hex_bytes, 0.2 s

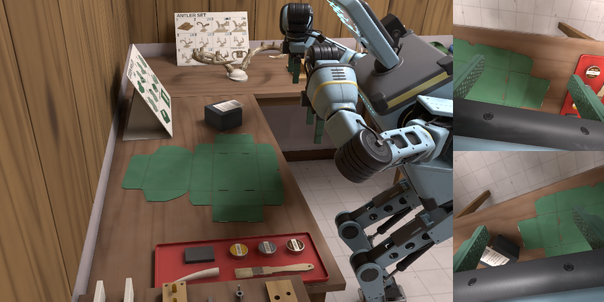R 239 512 1478, 0 100 0, 1 0 -100, 110. L 253 551 1117, 0 100 0, 1 0 -100, 110. Base. Camera 791, 0 49 87, 100 -1 0

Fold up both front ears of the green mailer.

80080080080080080000080080080080080080000099D7807FA
